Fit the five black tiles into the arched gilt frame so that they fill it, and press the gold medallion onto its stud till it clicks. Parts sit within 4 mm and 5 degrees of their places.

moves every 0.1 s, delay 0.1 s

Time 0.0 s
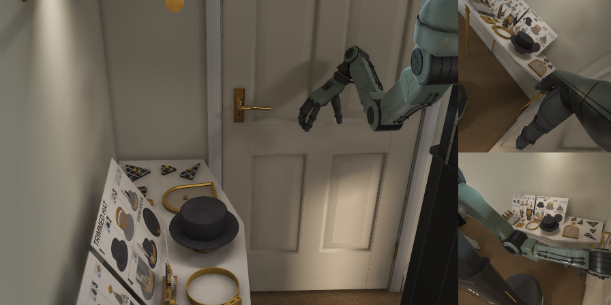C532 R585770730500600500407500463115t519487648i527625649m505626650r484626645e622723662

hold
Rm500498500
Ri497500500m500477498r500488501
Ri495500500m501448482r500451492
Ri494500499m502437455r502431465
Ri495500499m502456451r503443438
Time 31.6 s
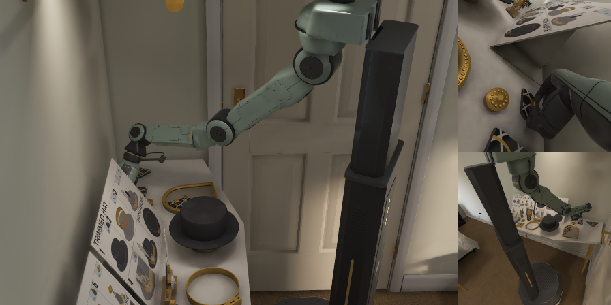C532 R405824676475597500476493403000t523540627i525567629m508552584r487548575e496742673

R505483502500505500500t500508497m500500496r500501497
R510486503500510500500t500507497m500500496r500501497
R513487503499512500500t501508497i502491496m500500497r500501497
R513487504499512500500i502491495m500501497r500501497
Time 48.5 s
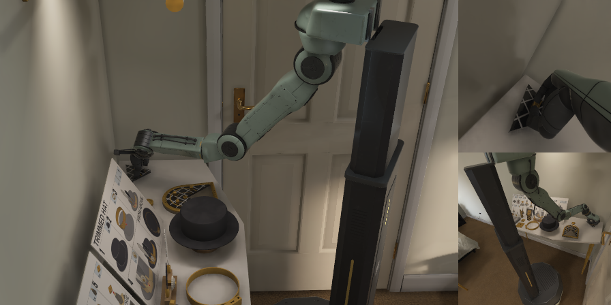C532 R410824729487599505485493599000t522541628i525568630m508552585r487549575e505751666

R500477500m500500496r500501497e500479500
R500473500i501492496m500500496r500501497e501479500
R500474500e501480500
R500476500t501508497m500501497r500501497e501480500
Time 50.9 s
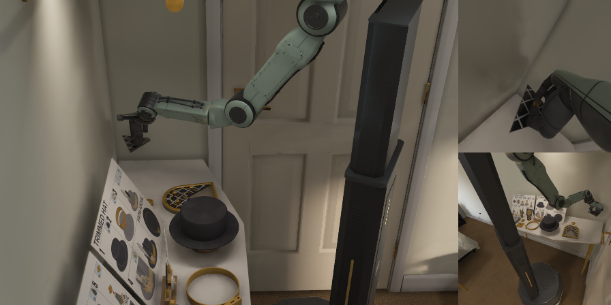C532 R414789727487599502469494595000t522542628i525568630m508554576r487552568e513721665

R518506490500476501500
R517506490500477501500
R516506490500477501500
R516507491499477500500
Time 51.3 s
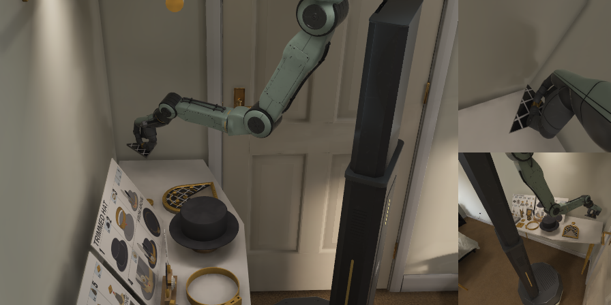C532 R423792722486599497433493574000t522542628i525568630m508554576r487552568e530729662

R516507491499477500500
R516507490499477501500
R517507490499477501500
R517506490499477500500
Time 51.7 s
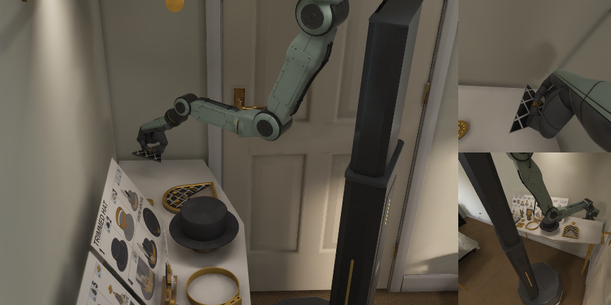C532 R429795718488599493414493550000t522542628i525568630m508554576r487552568e535730662

R517507489499476500500
R518508488499475500500
R520509488499473500500
R521509487499471500500
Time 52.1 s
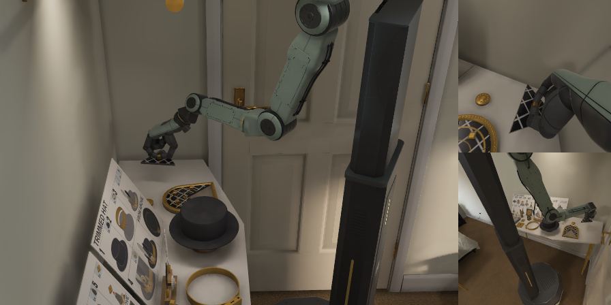C532 R437798713491599490402493516000t522542628i525568630m508554576r487552568e538731664

R523509485499468500500
R525510484499465499500
R527512482499463499500
R527511481499462499500
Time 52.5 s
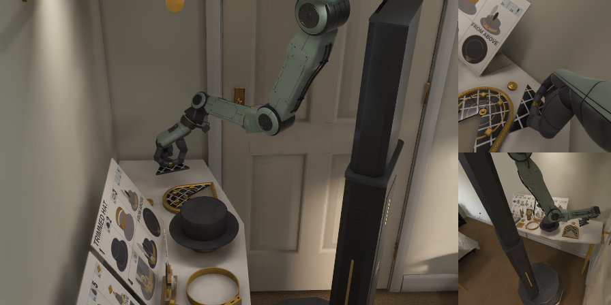C532 R447803707496599487405492469000t522542628i525568630m508554576r487552568e536729670

R529511481499461499500
R529511481499461499500
R529511481499462498500
R528510482499463498500
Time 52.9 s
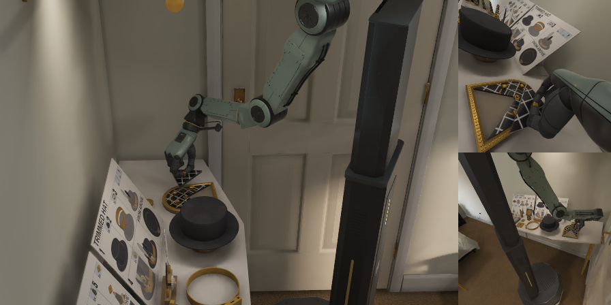C532 R460808698503599487438492422000t522542628i525568630m508554576r487552568e530725676

R527509483499465498500
R526508483500466498500
R523506485500471498500
R517504489500478498500
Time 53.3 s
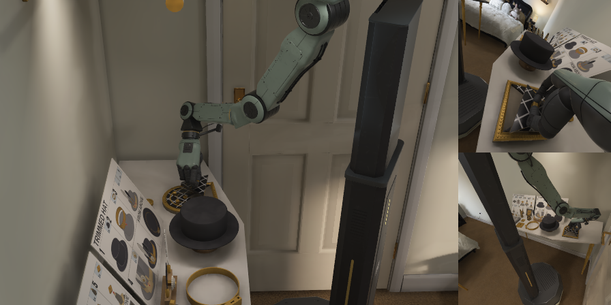C532 R472812691510599491487493401000t522542628i525568630m508554576r487552568e524723676

R512502492500485499500
R507501495499492499500
R504501498499497499500
R501500500500499499500
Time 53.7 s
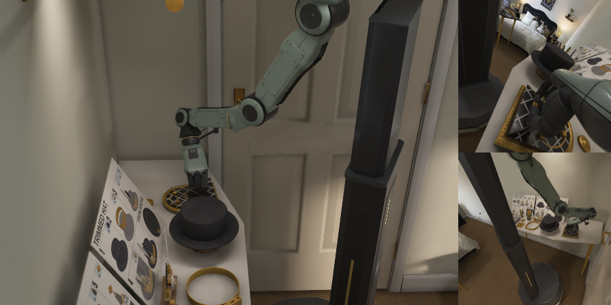C532 R477814688512599494511492401000t522542628i525568630m508554576r487552568e523723674

hold
hold
hold
hold
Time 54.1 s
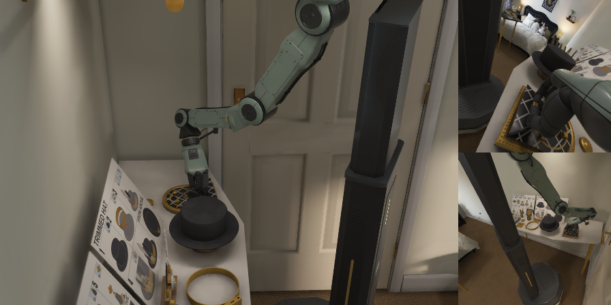C532 R478814688513599494512492401000t522542628i525568630m508554576r487552568e523723674

R500507500500502500500
R500514500499503500500
R499512500
R498506500
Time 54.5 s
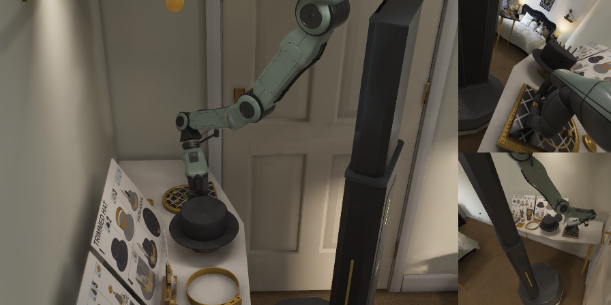C532 R478818687513599493509491401000t522542628i525568630m508554576r487552568e521722676

R498503500t502508497i501492495
R498503500
R499504500
R500504500
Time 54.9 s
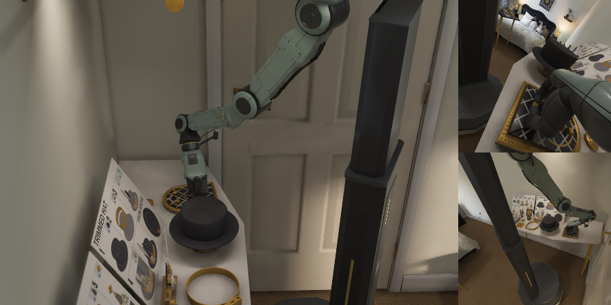C532 R477820687513599493510491401000t522542628i525568630m508554576r487552568e518719678

hold
R500501500
hold
hold
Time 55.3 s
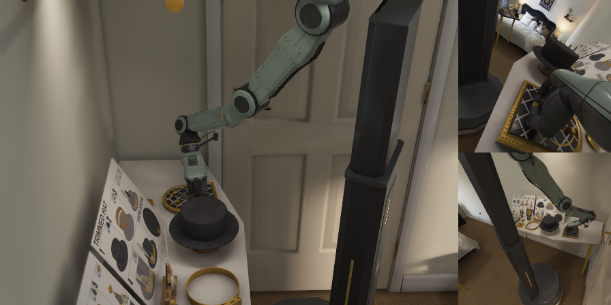C532 R477821687513599493510491401000t523542628i525568630m508554576r487552568e517718679

Rt501506498i501494496
R500499500t500502499i500498499
Rt500499500i500501500
hold
R500499500t500499500i500501500
R500497500t500499500
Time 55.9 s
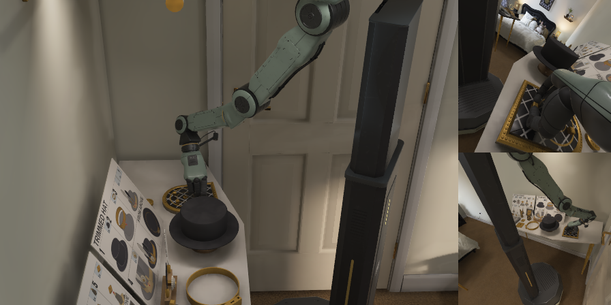C532 R477821688513599493510491401003t522540629i524569631m508554576r487552568e517719678

R499490500500501500500t500497500i499503500
R497482500500505500500t501498500i500501500m500500501r500500501
R489483498500517501500t500496500i499505500m500499505r500498504
R479489497501529501500t500494500i499508500m500498508r500497507
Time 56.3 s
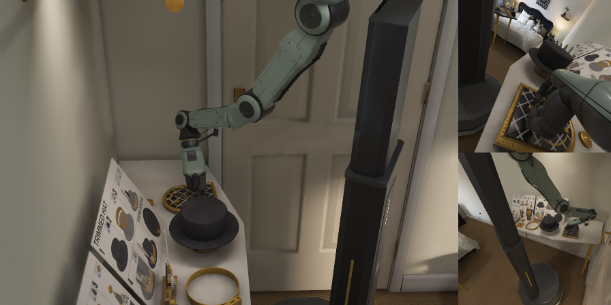C532 R475815687512599492503492400006t523538629i524571631m508554576r487551568e521721676

R474495497501536501500t500491500i499511499m500498509r500498508
R472498498502538502500t500490500i499511499m500500507r500499507
R472500497502538502500t499490503i499510500m500500505
R472500497502539502500t499494501i499507500r500500502
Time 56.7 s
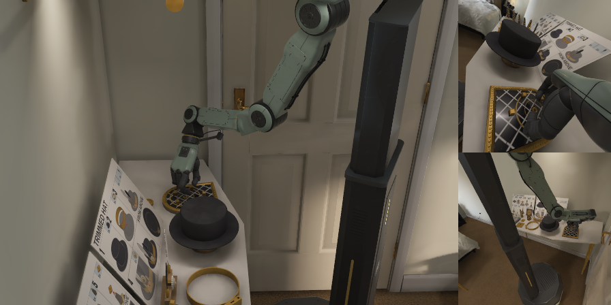C532 R464813686506599490452494413023t522527629i523585630m508552587r487548578e530727670

R473500497502539502500r500500501
R473500497503538502500t500499498
R475500497503536501500t500500499m500500501
R478500497502533501500
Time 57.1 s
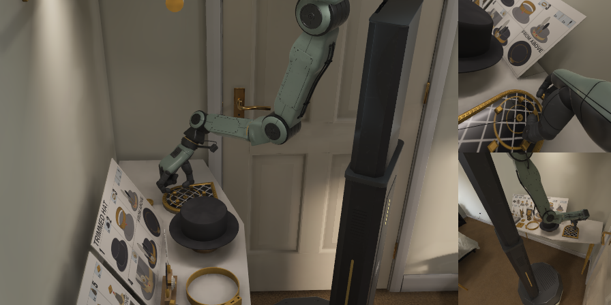C532 R452813685500600492412496452029t522523629i522590630m508552589r487548579e540732660

R480500497502529502500
R482500497502525501500
R484500498502523500500
R485500498502522500500
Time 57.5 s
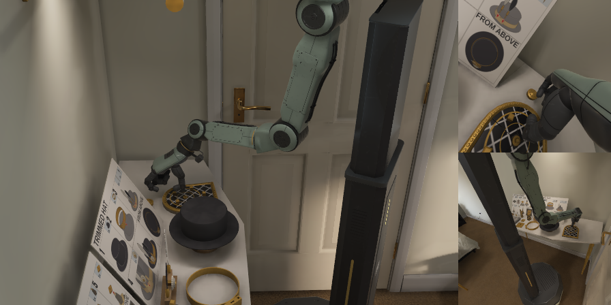C532 R442813684497600495400497497029t522523629i522590630m508552590r487548579e546734652

R485500498502521500500
R486500498502520500500
R487500498502519500500
R487500498502518500500
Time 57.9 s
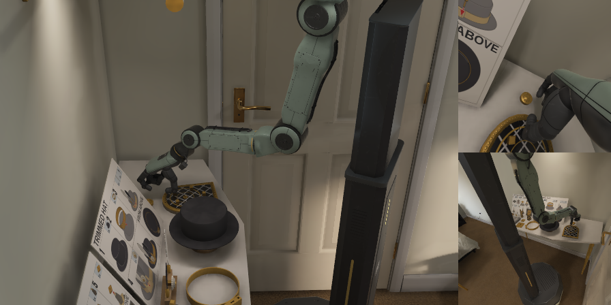C532 R437813683497600498403498524029t522523629i522590630m508552590r487548579e546734650

R486501498501518500500
R486502497501518500500
R487503497501518499500
R489507498501516499500
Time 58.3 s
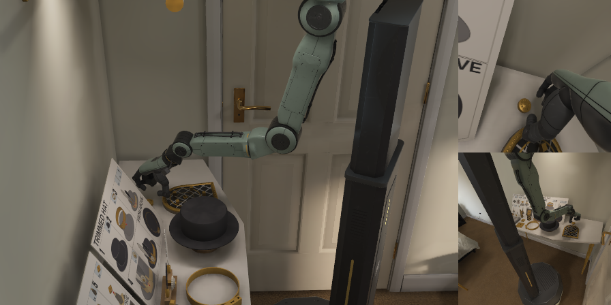C532 R431814682498600500413498549029t522523629i522590630m508552590r487548579e542734649

R491512499501513500500
R494511499501508500500
R498508499500504500500
R500504500500502500500
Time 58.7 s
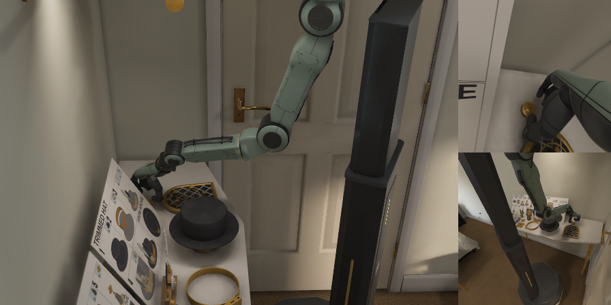C532 R428819681498600501423498563029t522523629i522590630m508552590r487548579e534732649

hold
hold
hold
hold
R500506500
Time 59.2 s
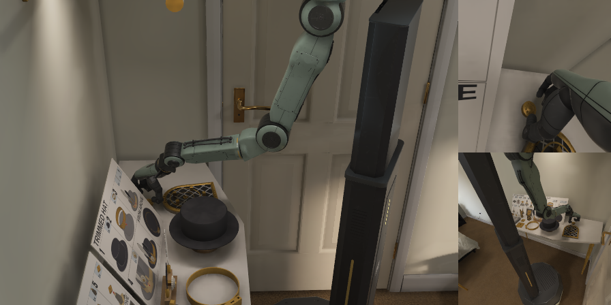C532 R428819681498600501423498564029t522523629i522590630m508552590r487548579e534732649

R500512499
R500512499
R500510500t500501500i500498500
R500507501t500505500i500495500
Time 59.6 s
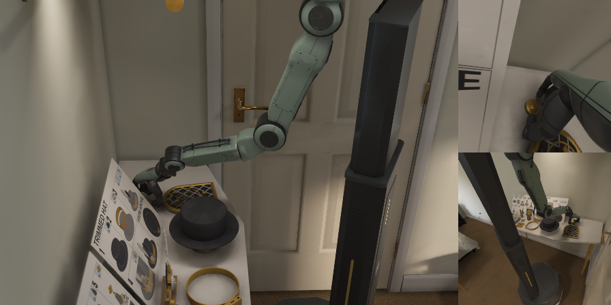C532 R428823681498600501423498564029t522523629i522590630m508552590r487548579e532731649

R500504500
Ri500495500
Rt500503500i500495500
Ri500495500
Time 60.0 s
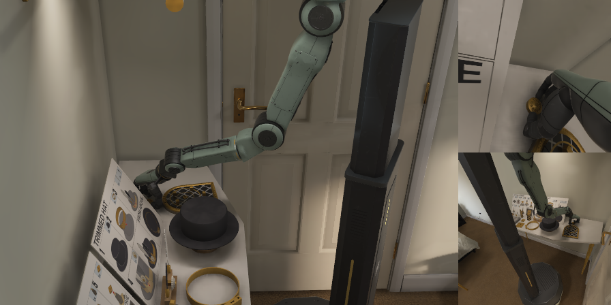C532 R428825681498600501423498564021t522528629i523584630m508552590r487548579e531731650

Rt500501499i500498499
Rt501507498i501493497m500500497r500500498
Rt501504498i501496498m500500496r500500496
Rt501503499i501497499
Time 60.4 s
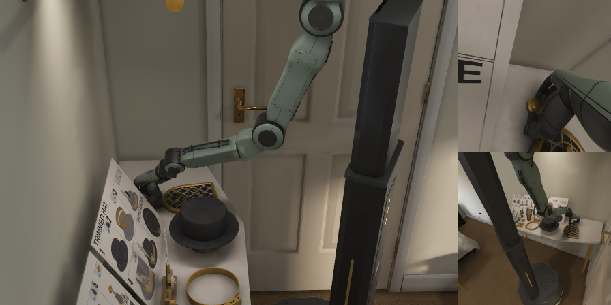C532 R428825681498600501423498564019t522529628i523582630m508552588r487548578e531731650

Rm500500498r500501498
hold
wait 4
R500491500
R503481501500502500500
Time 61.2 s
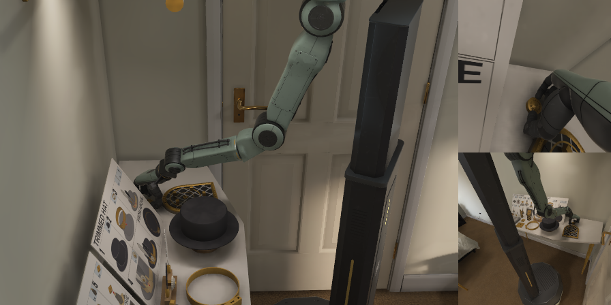C532 R428825681498600501423498564019t523529628i523582630m508552585r487549575e531731650

R514474502500510500500t499503499i500495499
R526472503499519500500
R537480503499526500500t500504499i501494499m500500499
R543492504499531500500t500505499i501493498r500500499
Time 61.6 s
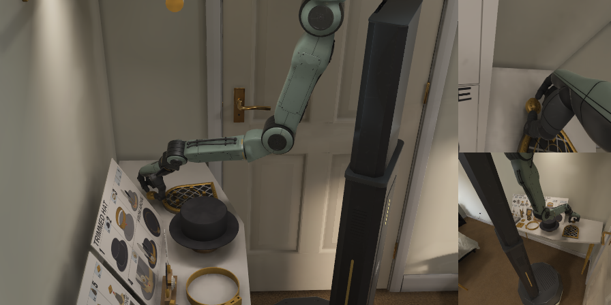C532 R434815682498600501434498575018t522530629i523582630m508552585r487549575e540733647

R545500505499533500500t500506498i501492497m500500498
R543501504500532500500
R536501503500527500500t501508497i502491497r500500499
R527501502500520500500
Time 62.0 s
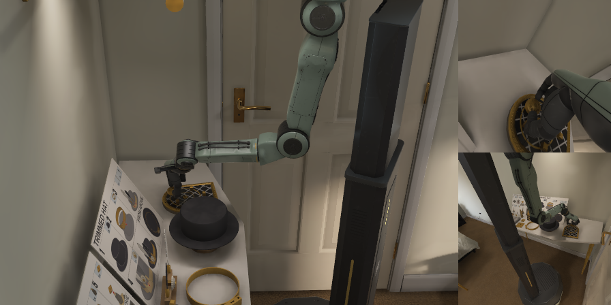C532 R453812684497600500475499597018t522530629i523581631m508552583r487549574e550735645

R517500502500513500500t501509497i502490496m500501499r500500498
R509501501500507499500
R503501501500503499500t500511496i501489495m500500498
Rm500500497r500501498
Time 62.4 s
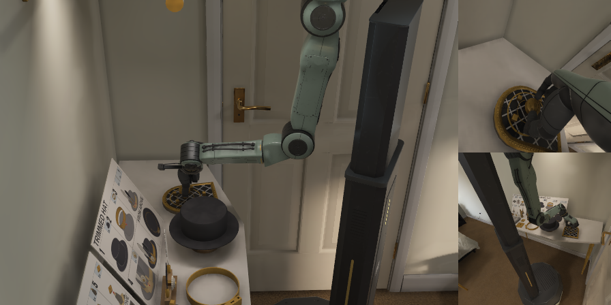C532 R462813685496600501497499600018t522530629i523581631m508553582r487549572e552735645

R500500500t500509497i501490496m500500496r500501497
Rt501509497r500501497
Rm500501497r500501498
Rr500501498
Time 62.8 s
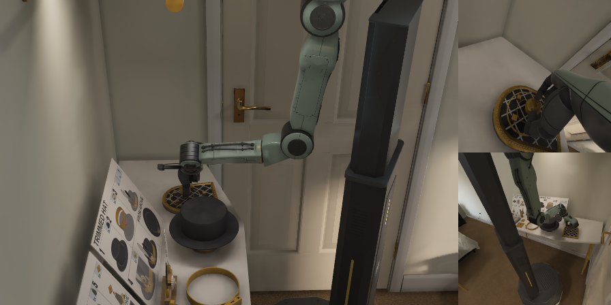C532 R462813685496600501498499600018t522530629i523581631m508553578r487550569e552735645

hold
hold
R499503500500501496500
R499506500500501494500
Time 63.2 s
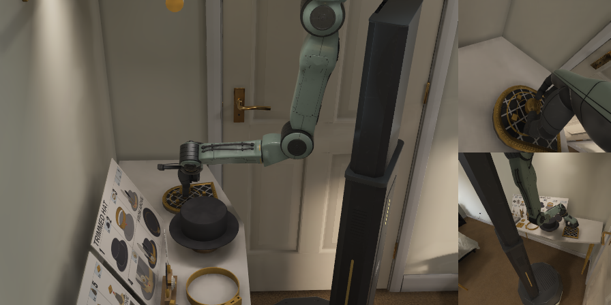C532 R462813685497600501498499600019t522530629i523581631m508554576r487551568e552735645

R499507500501500496500t501510496i502490496
R500508500500500498500t501509497m500500499
R500507500
R500506500
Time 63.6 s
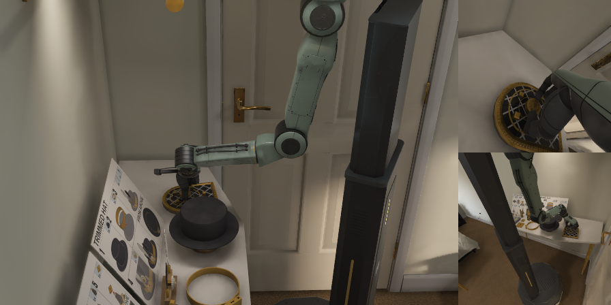C532 R461816685503600501498499600019t522530629i523581631m508554576r487551568e547735645

R500505500
R500504500
Rt501511496i502489495
R500502500t500510496i501489496
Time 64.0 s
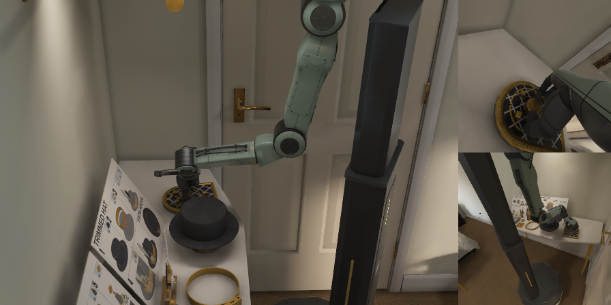C532 R462818685503600501498499600019t522530629i523581631m508554575r487551568e546734645

Rt500509496i501490496
Rt501510496
Rt501509497
hold
Rt501512496i502488495
